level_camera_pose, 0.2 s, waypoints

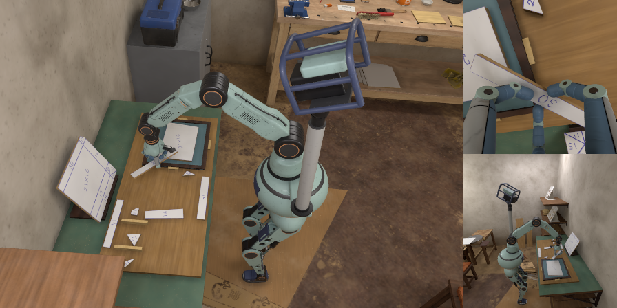R -260 1367 1110, 5 100 4, -73 7 -68, 27, tips 0 -19 130, 21 8 132, -21 9 132. Base. Camera 1443, 4 76 65, 100 -6 0
R435842528505600504427507432027t500500500i500500500m500500500 B500500500

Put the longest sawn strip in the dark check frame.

R432842543504600506447507416012t500499500i491498496m509498496
